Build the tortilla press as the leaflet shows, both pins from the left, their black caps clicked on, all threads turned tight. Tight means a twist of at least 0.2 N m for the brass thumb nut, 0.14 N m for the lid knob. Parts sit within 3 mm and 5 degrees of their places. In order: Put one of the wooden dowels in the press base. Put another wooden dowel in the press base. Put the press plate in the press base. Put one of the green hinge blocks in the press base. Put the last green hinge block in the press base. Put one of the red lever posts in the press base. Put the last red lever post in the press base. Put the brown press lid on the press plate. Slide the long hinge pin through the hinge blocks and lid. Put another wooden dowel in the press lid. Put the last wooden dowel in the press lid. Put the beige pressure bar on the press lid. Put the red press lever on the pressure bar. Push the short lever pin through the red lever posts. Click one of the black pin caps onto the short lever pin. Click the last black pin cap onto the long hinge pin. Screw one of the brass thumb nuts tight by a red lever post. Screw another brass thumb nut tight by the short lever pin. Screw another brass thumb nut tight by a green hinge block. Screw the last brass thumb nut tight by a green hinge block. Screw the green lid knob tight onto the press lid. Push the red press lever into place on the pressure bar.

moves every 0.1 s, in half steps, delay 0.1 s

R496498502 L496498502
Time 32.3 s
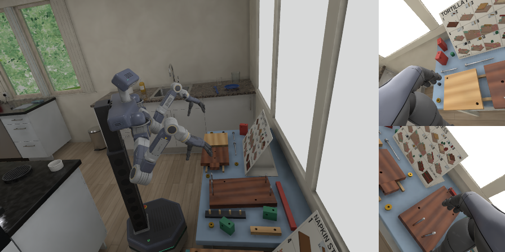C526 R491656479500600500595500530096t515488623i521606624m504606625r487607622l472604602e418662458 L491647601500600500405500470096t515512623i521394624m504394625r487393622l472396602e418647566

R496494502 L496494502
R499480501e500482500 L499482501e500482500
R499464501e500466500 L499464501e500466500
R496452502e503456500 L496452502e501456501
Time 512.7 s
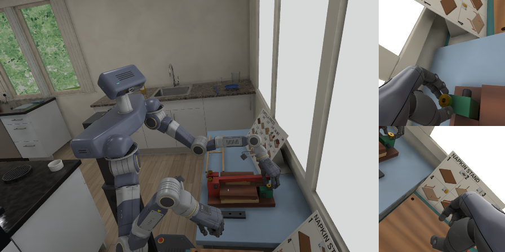C526 R500663372500600500600500505018t515524625i516569625m507544574r490540566l478539559e427672369 L576698459501600500447500585022t517472624i524435626m506435626r491460562l479461556e493660508

L494498500499398501500
L497498500500398500500r500500501l500500501
L500498500500396500500
L500500500500396500500t498495500i500506500m500506500r499499504l500500503
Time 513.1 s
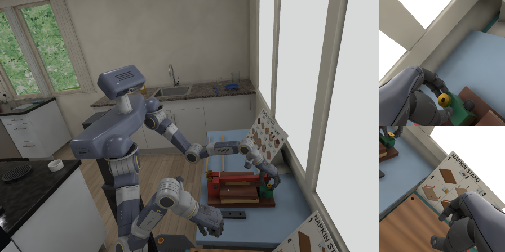C526 R499663372500600500600500505018t515524625i516569625m507544574r490540566l478539559e427672369 L576699459500600500402500521025t517473624i524433626m506432626r491460562l479461556e483668500

L500498500500392500500t498496500l500500503
L497496500500402500500t498496500i500507499m500506499
L496496502503442500500t501498499i499502499m500502498r500500501
L497498503503494500500t502494498i499504498m500504497r500500499l500500499
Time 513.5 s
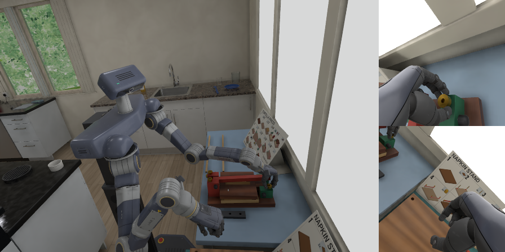C526 R500663372500600500600500505018t515524625i516569625m507544574r490540566l478539559e427672369 L576699459500600499410500456020t514470625i525437626m506435626r490459566l479461559e486660491

L496498504500552500500t503490497i498505498m500506497r500500497l501500497
L496496504500592500500t502489497i499506498m500507498
L496496504500604500500r500500497l501499497
L497496503500604500500i499507498r500500497l501499497
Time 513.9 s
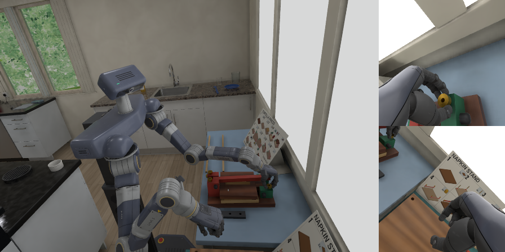C526 R500663372500600500600500505018t515524625i516569625m507544574r490540566l478539559e427672369 L576699459500600500401500484018t517469624i524436625m506436625r490460563l479461557e484665495

L497496503499602499500e517502546
L497496503499602499500t499492498i499506499m500506498r500500498l500500498
L497496503499602499500t500497499i500502499m500502499r500499500l500500501e549462541
L499496504500602500500t500501500i500499500m500499500r500500502
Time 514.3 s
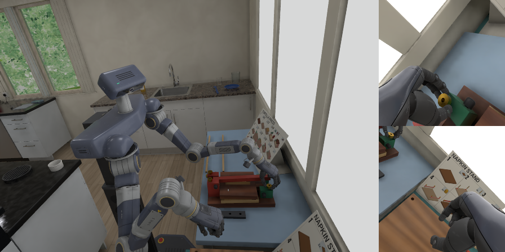C526 R500663372500600500600500505018t515524625i516569625m507544574r490540566l478539559e427672369 L576699459500600500418500557018t517469624i524436625m506436626r490460560l479460554e486667505

L497494503499548501500t501501500i500497500m500498500r500500502
L497496500497464500500t500502500m500498500e475522477
L494498500500412500500e447550457
L493498502499398501500
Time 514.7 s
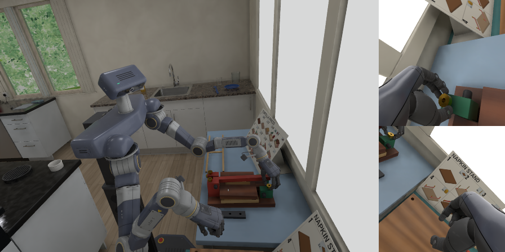C526 R500663372500600500600500505018t515524625i516569625m507544574r490540566l478539559e427672369 L576699459500600500437500578022t517471624i524434626m506434626r490460562l479460556e490663507

L497498500500396500500
L500500500500396500500
L501500501500396500500t498496501i499506500m500502500r500500504l500501504
L500498500500392500500
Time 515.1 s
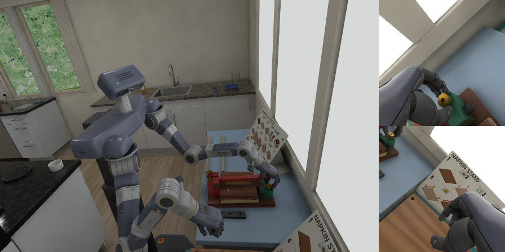C526 R500663372500600500600500505018t515524625i516569625m507544574r490540566l478539559e427672369 L576699459500600499400500504023t517471624i524433626m506432626r490460562l479460556e483666496

L497496500500400500500t498496500i499501499m500501499
L497496503501440499500t501496499i499502499m500503499
L499496504503490500500t502493497i499504498m500505498r500500498l500499498
L497498503501548501500r500500497l501500497
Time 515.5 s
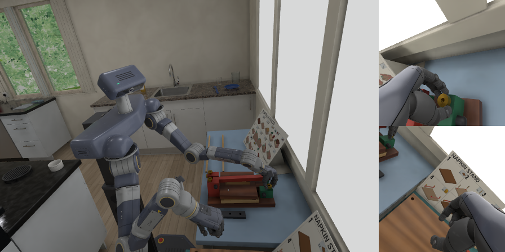C526 R500663372500600500600500505018t515524625i516569625m507544574r490540566l478539559e427672369 L576699458501600499413500450020t515469625i524435625m506433626r490460566l479461560e486658489

L496498504500590500500t502492498i500505499m500505499l501500497
L497496506499604499500r500500497l501499497
L497496506499602499500t499492498i499506499r500500497l501500497e501524551
L497498503500602500500t498491497i499507498m499505498l500500498
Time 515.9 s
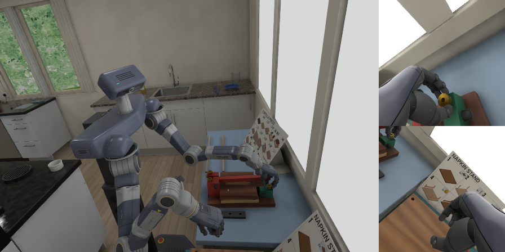C526 R500663372500600500600500506018t515524625i516569625m507544574r490540566l478539559e427672369 L576699459500600500400500501018t518469624i524436625m507435626r490460563l479461556e483667497

L499498501500602500500r500500498l500500498
L499498504499604499500t500496499i500503499m500502499r500499500l500499500e549464541
L499496504499604499500t501500500i500499500m501499500r500500501l500500501
L499496504497550500500t501501500i500497500m501498500
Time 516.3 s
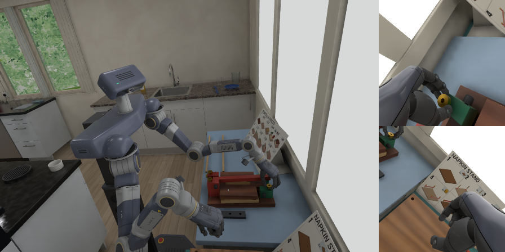C526 R500663372500600500600500505018t515524625i516569625m507544574r490540566l478539559e427672369 L576699459500600501429500570018t517469624i524437625m506435625r491460560l479460554e489664506

L496496502497466500500t500503500i500496500m500497500e481522491
L494498500499414501500
L494498500499398501500i500499500e457536470
L497498500500398500500r500500501
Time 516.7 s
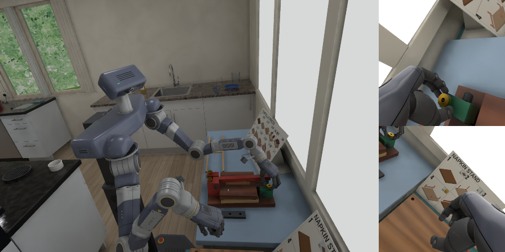C526 R500663372500600500600500505018t515524625i516569625m507544574r490540566l478539559e427672369 L576699459500600500424500565024t518472624i524432625m506432625r491460561l479461555e487666506

L500500500500398500500
L500500500500396500500t497496500i499505500m500505500r499500505l500500505
L500498500500392500500
L497496500501400501500t498496500i500502500m500505500
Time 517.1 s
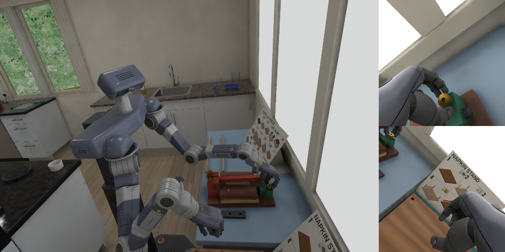C526 R500663372500600500600500505018t515524625i516569625m507544574r490540566l478539559e427672369 L576699459500600499401500484021t516470624i524434626m506434626r490460564l479461558e484664494

L496496502503440500500t500499500i500501500m500501500
L496498502501490499500t502495499i499503499m500502499r500500499l501500499
L497498503500548500500t503491497i499506498m500505497r500500497l501500497
L499498504500590500500t503492498i499505499m500505498
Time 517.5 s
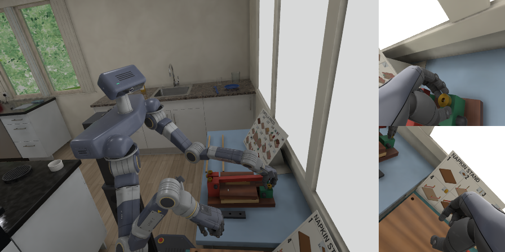C526 R500663372500600500600500505018t515524625i516569625m507544574r490540566l478539559e427672369 L576699459501600500413500451020t514470625i524435626m506435626r490460566l479461560e486658490

L499498504500604500500r500500497l501500497
L497498503499604499500t500494498i499505499m500503499r500500497l501500498e501526554
L497498503499602499500l501500498
L499498501501602499500r500500498l500500498
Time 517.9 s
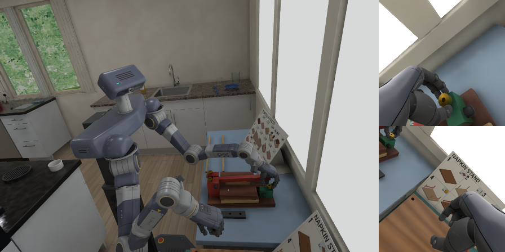C526 R500663372500600500600500506018t515524625i516569625m507544574r490540566l478539559e427672369 L576699459500600500402500520019t517469624i524434626m506436625r490460562l479461556e483668501

L497498500501602499500t500497499i500502499m500501499r500500499l500500499e546464538
L497496503499602499500t501500500i500499500m500499500r500500501l500500501
L496496504497580500500t501501500i500497500m500498500
L496496502497540500500t500502500i500497500m500497500
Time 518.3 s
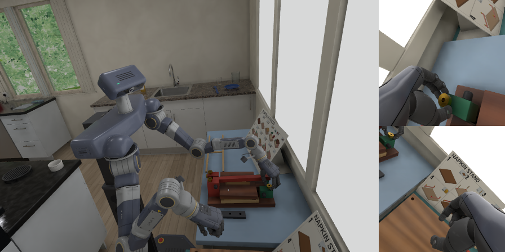C526 R500663372500600500600500505018t515524625i516569625m507544574r490540566l478539559e427672369 L576699460500600500449500586021t517470624i524433626m506435625r490460561l479461555e494658509

Lm500498500
Li500499500
L496498502
L497500500500476500500
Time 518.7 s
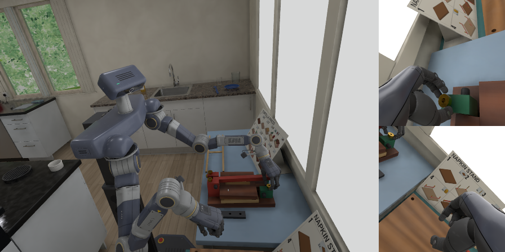C526 R500663372500600500600500505018t515524625i516569625m507544574r490540566l478539559e427672369 L576699459500600499458501591024t517471624i524431626m506433625r490460562l479460556e495657508

L497502500500434500500e457552478
L494502500500406500500t500501500i500501500r500500501l500500501
L496498502500396500500t499501500r500500502l500500502
L497496500500396500500i500501500
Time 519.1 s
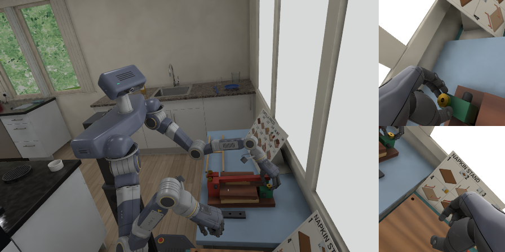C526 R500663372500600500600500505018t515524625i516569625m507544574r490540566l478539559e427672369 L576699459500600500419500559025t517472624i524432626m506433625r490460563l479461556e485668504

L499498499500398500500
L499500501500398500500t499498501i500505500r500500502l500500502
L499498501500394500500t499497501i500506500
L500496500501398499500t499496500i500506500
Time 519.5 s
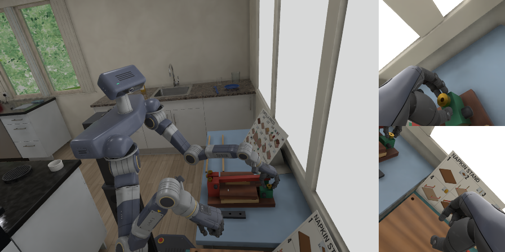C526 R500663372500600500600500505018t515524625i516569625m507544574r490540566l478539559e427672369 L576699459500600499400500496025t516472624i524433626m506432625r490460564l478461558e483667498

L499496501503434500500t500494500i500500499
L496496504501482499500t500494500
L496498504500542500500t501496499i499505499m500503499
L496498507500588500500t501493497i499509498m500505498r500499498l501500498
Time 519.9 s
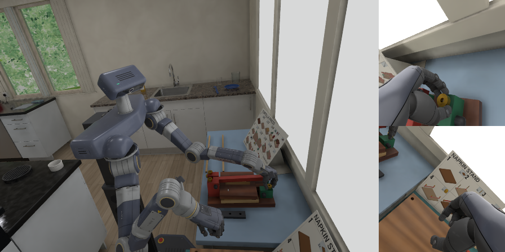C526 R500663372500600500600500505018t515524625i516569625m507544574r490540566l478539559e427672369 L576699458501600500413500450020t515468625i524435625m506432626r490460566l478461559e487658490

L496498507500604500500t500493497m500506498r500500497
L497498506500604500500t499491497i499509498m500506498l501499497
L499498504499604499500t498490497i498509498r500500497
L497498503499604499500t498491497i498508498l500500498
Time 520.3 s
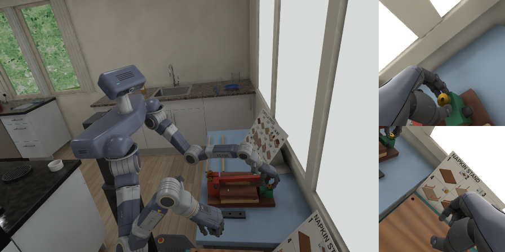C526 R500663372500600500600500505018t515524625i516569625m507544574r490540566l478539559e427672369 L576699459499600500404499527017t517468624i525437626m506434625r490460563l479460557e484668502

L499496504499602499500t500495499i499503499m500502499r500500499l500501500e546466544
L499496504499602499500t501500500i501499500m500499500r500500502l500501501
L499496504499564499500t501501500i501497500m500498500r500500502
L499496501499484499500t500502500i500497500m500497500e487510485
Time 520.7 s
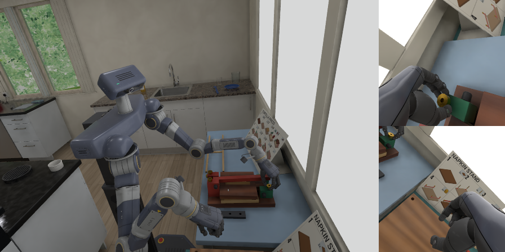C526 R500663372500600500600500505018t515524625i516569625m507544574r490540566l478539559e427672369 L576699459500600501446499584019t517469624i525436626m506433625r490460563l479461557e493660508

L497498500499420499500e450546463
L494498500499398499500m500501500
L497498500500396500500m500503500
L500498500500398500500
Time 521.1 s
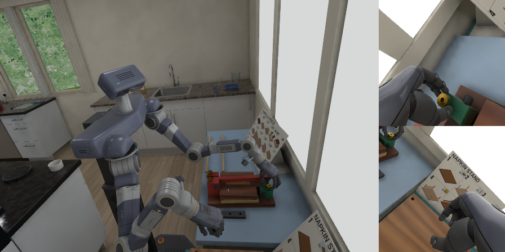C526 R500663372500600500600500505018t515524625i516569625m507544574r490540566l478539559e427672369 L575699459500600500415500552023t517470624i525433626m506431625r490460563l479461557e485667503

L500498500500398500500t498497500i499505499m500499500r500500503l500500503
L497498500500394500500t498496500i499507500m500499500
L497498500500396500500t499496500i499501500
L497496503501430499500t501498499i499502499m500502500
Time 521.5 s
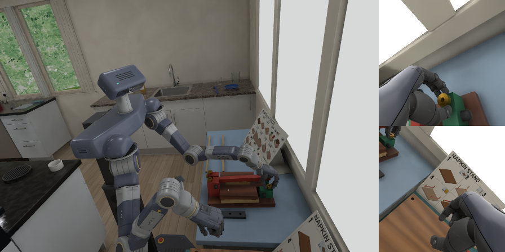C526 R500663372500600500600500505018t515524625i516569625m507544574r490540566l478539559e427672369 L576699459500600499403499477021t515469625i524434626m506432625r490460566l479461559e484664494

L496498504501478499500t502494498i499504498m500504499r500499498l501500498
L497498506500538500500t502491497i499507498m500505499r500500497
L497498506499584501500t502493498m500503499l501500497
L497498506499602499500t501492498r500500497l501500497
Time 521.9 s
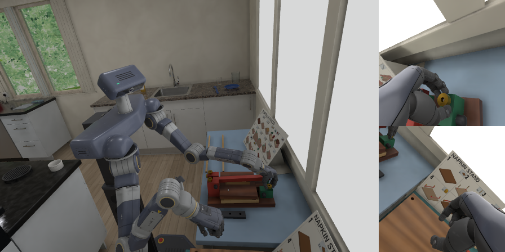C526 R500663372500600500600500505018t515524625i516569625m507544574r490540566l478539559e427672369 L576699459500600500408500460019t516468624i524434626m506434625r490460565l479461558e485661491

L497498503500604497500t499491497i499508498m500503499r500500497
L497498503499604499500r500500497l500500498
L499498501499604499500r500500497l500500498e531490543
L499496501499604499500t500496499i499504499m500502499r500500499l500500499e549468547
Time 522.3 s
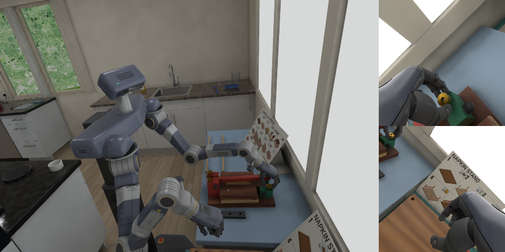C526 R500663372500600500600500505018t515524625i516569625m507544574r490540566l478539559e427672369 L575699459500600500406500535018t516467624i525434626m506434625r491460561l479461555e483668501

L499496501500606500500t501500500i500499500m501500500r500500502l500500501
L499496501499566499500t502501500i500497500m500498500r500500502
L497496500497482500500t501501500i500497500
L494498500497420500500e453548477
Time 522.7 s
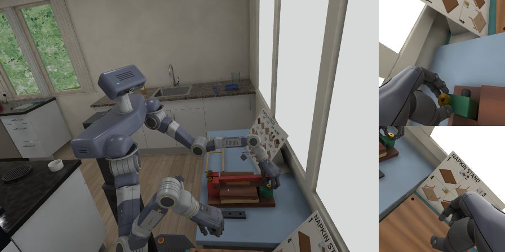C526 R500663372500600500600500505018t515524625i516569625m507544574r490540566l478539559e427672369 L576699459500600500448500585021t517469624i525434626m507433625r491460562l479461555e493660507

L494498500499400499500
L497498500500396500500m500502500
L500498500500396500500m500503500
L499500501500396500500t498498500i499504500m500500501r499500504l500500504
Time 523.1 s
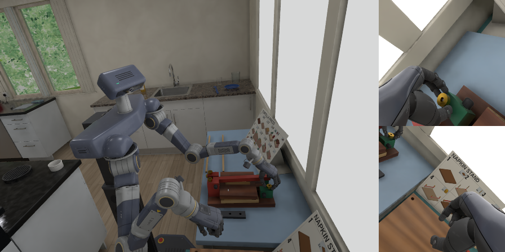C526 R499663372500600500600500505018t515524625i516569625m507544574r490540566l478539559e427672369 L575699459499600499404500527023t517469624i525432626m506431625r491460562l479461556e483668500

L499498501501392499500t498497500i499506500m500499500
L499496501501394499500i499503500
L499494501501430499500t500499499m500503499
L497496503501478499500t501495499i499503499m500505499r500499499l500500499
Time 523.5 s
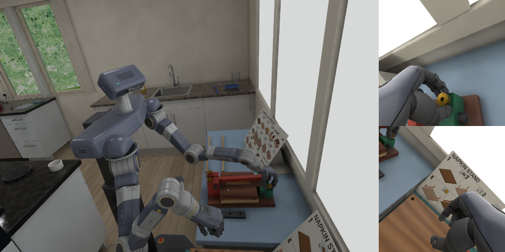C526 R500663372500600500600500505018t515524625i516569625m507544574r490540566l478539559e427672369 L576699458500600499411500454021t515468624i524434626m506431625r490460566l479461559e486658490

L497498506501536499500t501494498i499505498m500506498r500500497l501500497
L497498506500584500500m500504499
L497496506500604500500t500494498m500504499r500500497l501499497
L497496506500604497500t499492498i499506499m500504499r500500497e497532555
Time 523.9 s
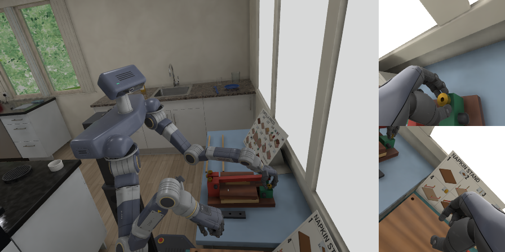C526 R500663372500600500600500506018t515524625i516569625m507544574r490540566l478539559e427672369 L575699459499600500401499487019t516467624i524434625m506433625r490460563l479461557e483667497

L499496504500602497500t498492498m500505499l500500498
L497496503499602499500t498491497m500506498r500500497l500500498
L499496501499604499500t499496499i500503499m500503499r500500499l500500499e545468543
L500496503499604499500t501500500i500499500m500500499r500500501l500500501
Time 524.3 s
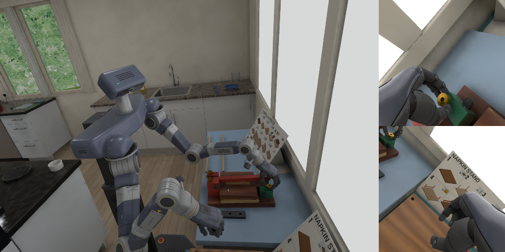C526 R500663372500600500600500505018t515524625i516569625m507544574r490540566l478539559e427672369 L575699459500600500420500560018t515467624i523435626m506433625r490460560l479460554e488666507

L499496504499570499500t501501500i500497500m500498500
L499496501497490500500e491506486
L497498500499422501500e452544463
L494498500500398500500m500501500
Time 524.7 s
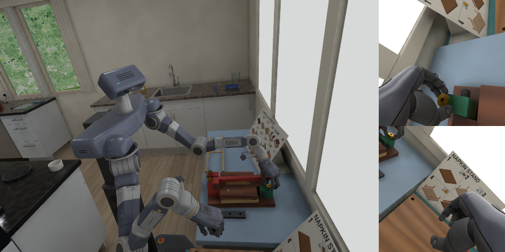C526 R500663372500600500600500505018t515524625i516569625m507544574r490540566l478539559e427672369 L576699459500600500442500581022t517469624i523433625m506432625r490460561l478460555e491662507

L497498500500396500500m500502500
L499498501500398500500
L499500501500398500500t499500501m500501500r500500505l501501504
L500500500500394500500t499498501m500500499
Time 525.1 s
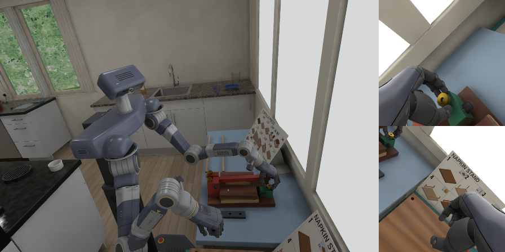C526 R499663372500600500600500505018t515524625i516569625m507544574r490540566l478539559e427672369 L575699459499600500402499519022t516469624i524432626m506432625r490460561l478460555e483668500

L499498499501392499500t499497500
L497494500501426499500t500499500
Lt501495498i500503499m500502500r500499500
L499498504500532500500t502491497i500505499m500505499r500500497l500500498
